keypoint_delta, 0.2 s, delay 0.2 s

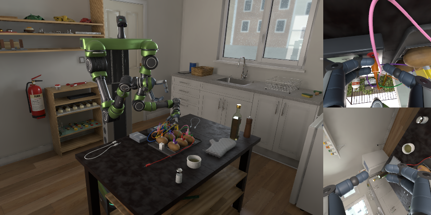R 31 325 1168, 85 52 -10, -51 85 12, 34, tips 0 -26 129, 12 24 131, -12 25 131. L 86 742 1700, -45 75 -49, 58 -17 -79, 19, tips 0 20 129, 12 -14 128, -12 -19 130. Base. Camera 1549, 1 32 95, 100 -2 0

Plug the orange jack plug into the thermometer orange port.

R500500501503497499498505500t500500500i500500500m500500500 L500486506521500482496509514t500506500i500477503m500494501 B500500500
